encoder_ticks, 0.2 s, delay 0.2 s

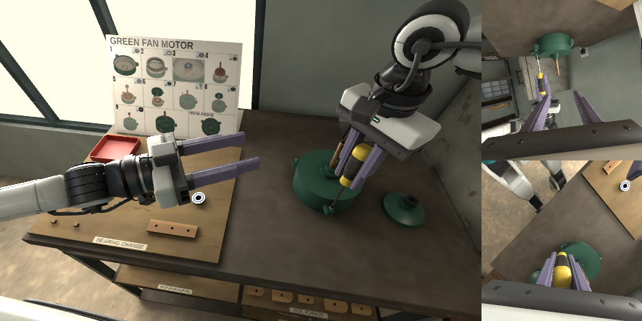R joints 108 33 -106 99 -76 83 -68, 459 -137 175, 0 -1 -100, 75 66 -1, 29. L joints 26 68 -53 130 -157 -2 -145, 437 70 224, 54 -84 -6, 84 54 0, 60. Torso joints 367. Base. Head 12 49. Camera 146 16 533, 64 14 -75, 21 -98 0
3274,2419,847,3177,1181,2991,1276,29,2341,2826,1445,3530,265,2022,404,60,367,0,0,2048,2185,2603

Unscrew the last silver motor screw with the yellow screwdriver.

3243,2430,884,3183,1154,3010,647,0,2342,2826,1444,3529,265,2022,404,60,367,0,0,2048,2185,2603
